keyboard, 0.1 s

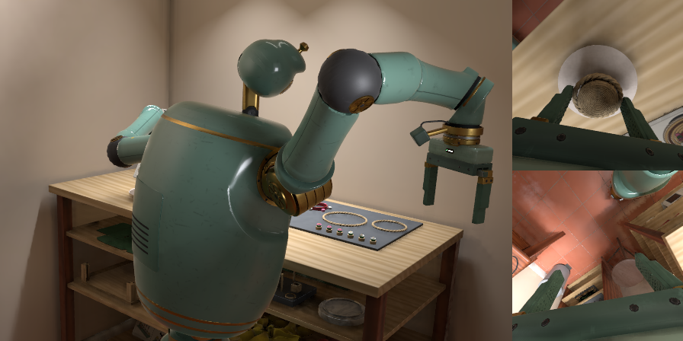R 373 287 1037, 0 100 0, -47 0 88, 110. L -344 492 1982, -1 100 0, -7 0 100, 73. Base. Camera 565, 1 22 98, 100 -5 0

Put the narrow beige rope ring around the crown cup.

L> d1 f9 x10
